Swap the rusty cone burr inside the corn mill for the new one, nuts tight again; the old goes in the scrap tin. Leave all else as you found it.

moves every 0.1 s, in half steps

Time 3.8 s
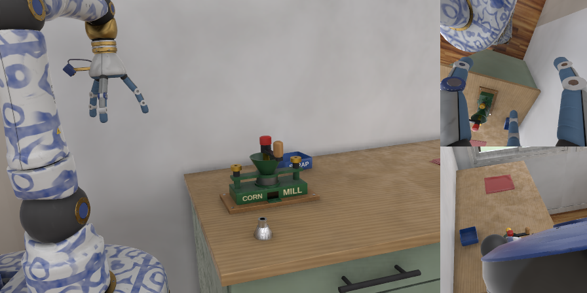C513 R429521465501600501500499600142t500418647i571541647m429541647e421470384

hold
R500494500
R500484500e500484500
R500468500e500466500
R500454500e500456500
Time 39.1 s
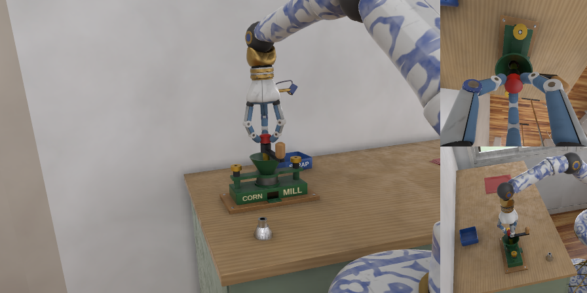C513 R526544466501600501485501401028t500477647i521510647m482510647e562472393

R501496498500512500500t500499500i502501500m499501500
R501498498498554499500t500499500i502501500m499502500
R501500498498596499500t500496499i504502499m496503499
R500500500500618500500i502502499m495503499
R500500500500622500500i501502500m496502500
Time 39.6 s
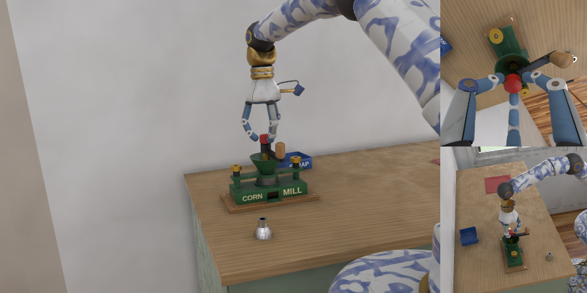C513 R526544466500600501425501434037t500473647i524512646m478513646e559472392

R500500500500622500500t500501500i499502500m498500500
R500500500500622500500t500501500
R500500500500622500500
R500500500498622499500
R500500500498622499500
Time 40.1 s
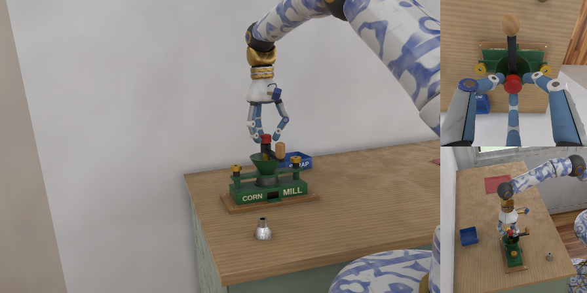C513 R526544466501600500408500538037t500473647i523514647m477513646e554471390

R500500500500622500500
R500500500500622500500
R500500500500622500500
R500500500500622500500
R501500498500622500500
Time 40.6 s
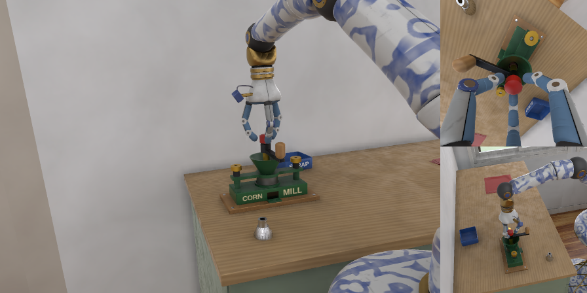C513 R526544466500600501494499600037t500473647i523514647m477513646e549472388

R503500499498622499500e473506492
R500500500498622499500
R499500502501622498500
R500500500501622498500
R500500500500622500500
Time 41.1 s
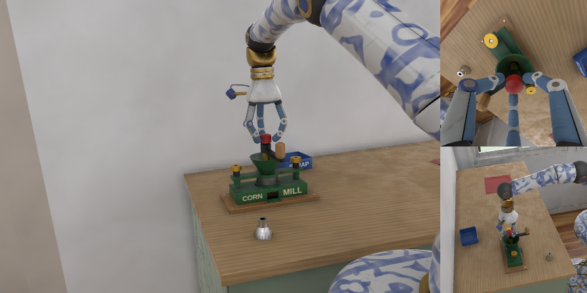C513 R526544466501600501587499549037t500473647i523514647m477513646e543473386

R500500500500622500500
R500498500500622500500
R501498498500622500500
R500500500500622500500
R500502500498614499500
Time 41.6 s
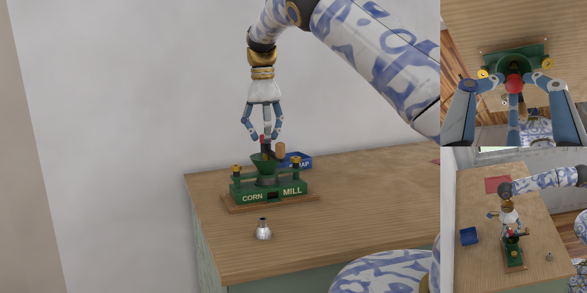C513 R526544466500600501583500444037t500473647i523514647m477513646e538475385

R500500500498572499500
R502500501500528500500
hold
hold
R500500500501498498500t500503500i498498500m502499500
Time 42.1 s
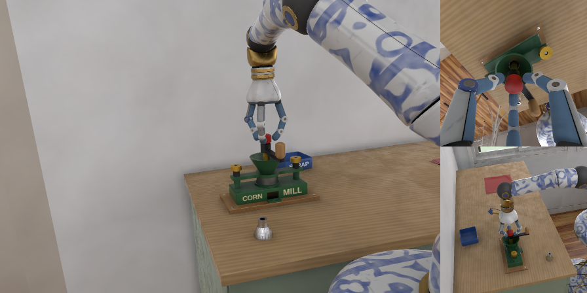C513 R526544466500600501569500427037t500473647i523514647m477513646e537476385

R500500500500496500500t500505500i496497500m504498500
R501498498500496500500t500505500i496497500
R500498500500496500500t500505500i496498500m504498500
R500500500500496500500t500500499i495498500m504498500
R500500500500488500500i499500500
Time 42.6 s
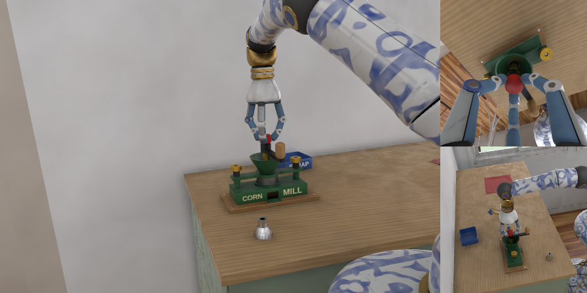C513 R526544466500600501571500430028t500477647i519511647m481511647e537476385

R501500498500448500500t500504499i496498498m502499499
R500500500500406500500t500509497i490494495m509496496
R500498500500384500500t500514495i484490491m515493492
R500498500500378500500t500514495i483488491m516492492
R500498500501378503500i484488491m516492492
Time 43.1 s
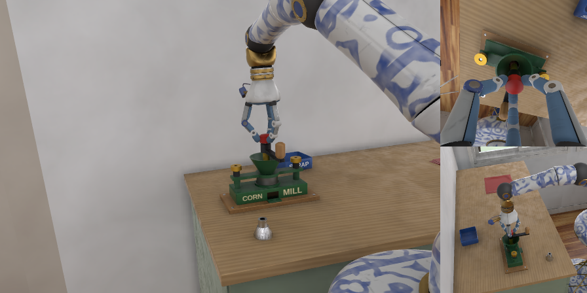C513 R526544466501600500599499512025t500481646i517513646m482509646e541474386

R500496500501378503500t500512495
R500496500500378500500
R500498500500378500500m517493492e514496504
R500498500499378502500
R498496499499378502500
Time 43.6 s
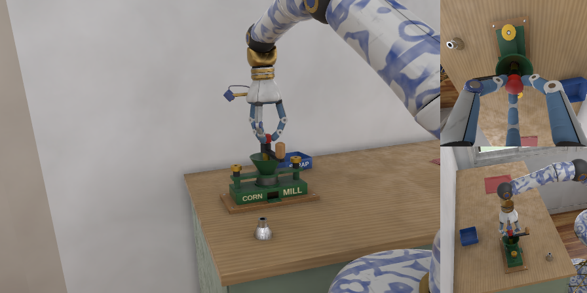C513 R526544466500600500533500594024t500481646i517513646m482509646e546472387

R498496499502378501500
R498496499502378501500
R498496499500378500500
R496496498500378500500
R496496498499378502500t500512494i485487491m517494491
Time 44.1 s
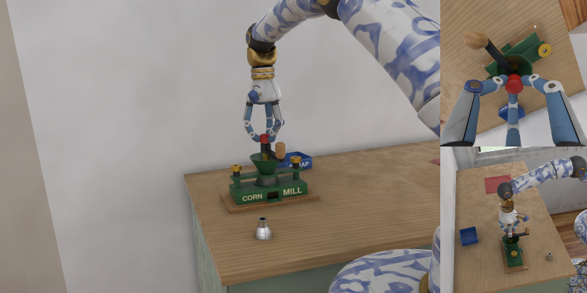C513 R526544466501600501430500572025t500481646i517513646m482509646e551471389

R496496498499378502500
R497496496499378502500
R497496496500378500500
R497496496500378500500t500513494m517495492
R498496495500378500500
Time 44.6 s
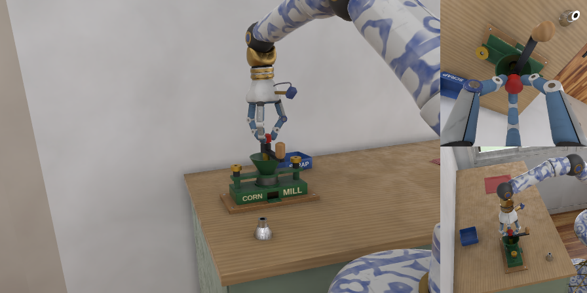C513 R526544466501600501405501469024t500480646i517512646m482509646e556472391

R498496495499378502500
R500496496499376502500
R500498496500378500500
R500498496500386500500i485489492m516495493
R499498497500428500500
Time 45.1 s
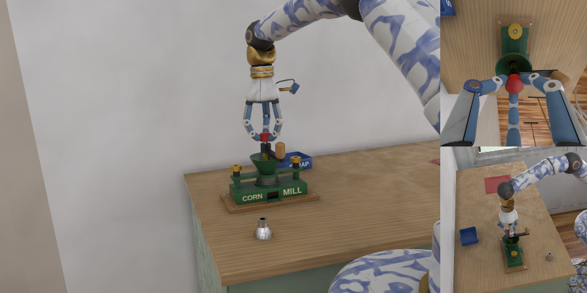C513 R526543466500600501480501402024t500480646i519511647m483510645e562472393

R501496498498472499500
R501494498
R501494498i483491491m514494493
hold
R501498498
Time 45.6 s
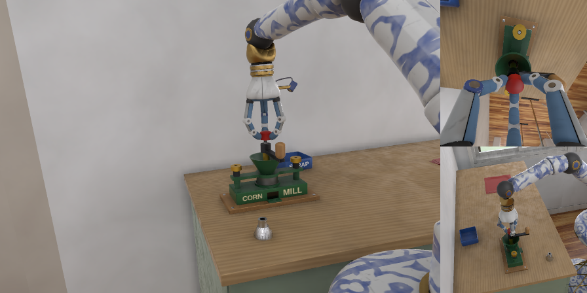C513 R526542466501600500485501401024t500481646i519512647m484510645e562472393

hold
hold
R505482503500510500500
R515470507500520500500
R540482519500532500500
